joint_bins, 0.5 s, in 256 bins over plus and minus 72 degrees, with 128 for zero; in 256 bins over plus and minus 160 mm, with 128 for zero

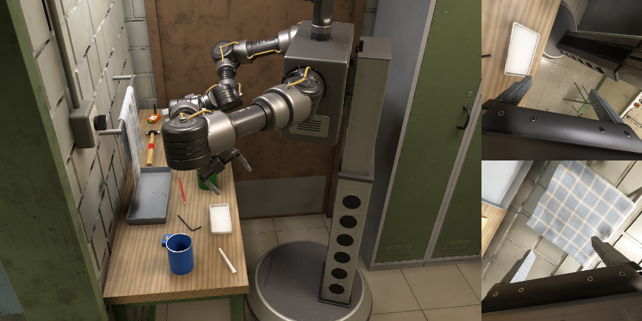R joints 76 4 -116 114 57 -73 92, 533 119 252, 82 52 -22, -26 69 68, 110. L joints 101 62 -110 139 -71 27 -71, 252 304 171, -48 -26 -84, -70 -46 54, 110. Torso joints 756. Base. Camera -58 1333 971, 22 -80 -56, -97 -26 -1

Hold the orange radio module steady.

110 153 163 129 63 134 144 211 128 128 128 128 128 128 128 255 129 128 128 128
